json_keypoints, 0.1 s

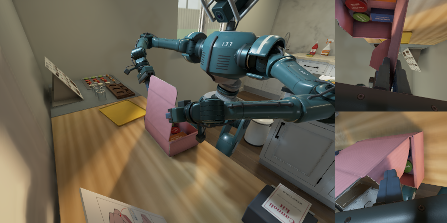R 440 -94 190, 3 58 -81, 0 -81 -58, 0. L 479 120 180, 3 -87 -49, 98 -6 18, 7. Base. Camera 781 526 481, -51 -71 -49, -82 57 1
{"right": {"points": [436.3, -164.1, 287.1, 440.3, -86.1, 195.4, 440.3, -102.3, 183.8]}, "left": {"points": [475.8, 224.5, 238.5, 492.7, 118.7, 182.7, 466.1, 120.5, 177.9]}, "base": [0.0, 0.0, 0.000]}

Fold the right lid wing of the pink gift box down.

{"right": {"points": [420.1, -158.8, 273.0, 423.2, -80.6, 181.5, 423.2, -97.1, 169.7]}, "left": {"points": [448.4, 223.4, 230.9, 473.9, 118.5, 177.6, 455.1, 119.3, 170.8]}, "base": [0.0, -0.1, 0.000]}
